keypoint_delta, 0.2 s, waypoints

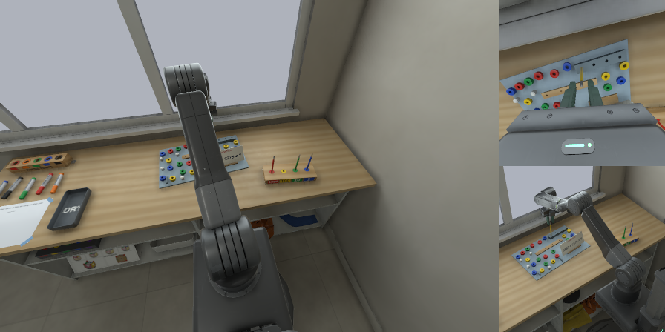R -219 612 833, 0 100 0, 100 0 9, 22. Base. Head -11 49. Camera 764, 0 76 66, 100 0 0

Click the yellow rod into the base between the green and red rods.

R500533500 B500500500
